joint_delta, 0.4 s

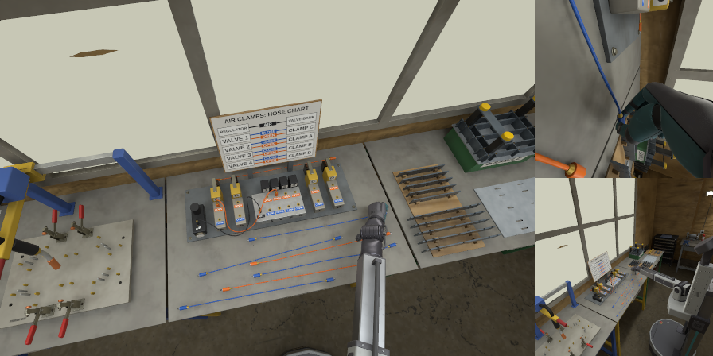R joints 26 82 249 -34 -31 -21, 805 -458 39, -2 -74 -67, 100 -3 -1, 0, tips 14 40 122, 15 64 122, 6 35 78, -8 28 65, -17 31 56. Torso joints 633. Base. Camera 493 103 1165, 47 -7 -88, -19 -98 -2

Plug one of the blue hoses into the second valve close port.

R549528507605499405500t502512495i502486497m500498494r500501498l500500501 B500500500
